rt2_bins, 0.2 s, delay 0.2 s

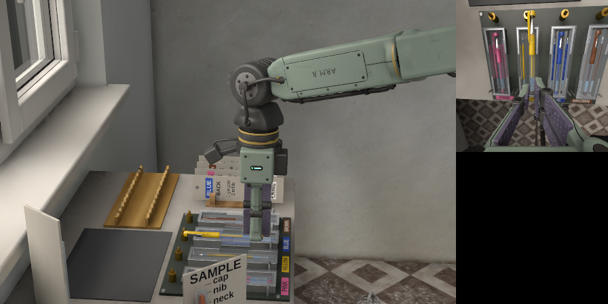R 574 299 59, -1 8 -100, 20 -98 -8, 7. Base. Camera 314 1298 633, 27 -88 -39, -96 -30 0

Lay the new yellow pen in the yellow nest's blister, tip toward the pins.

0 127 128 121 128 128 128 244 128 128 128
